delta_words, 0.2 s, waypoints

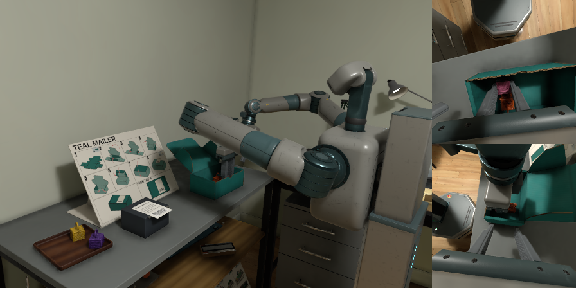R 123 476 1502, -27 90 -34, -79 0 61, 59. L 75 558 1404, 0 100 0, -61 0 -80, 34. Camera 1369, 1 27 96, 100 -5 0

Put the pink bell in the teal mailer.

R right 0 tipaway 0 L right 0 cw 1 open 16
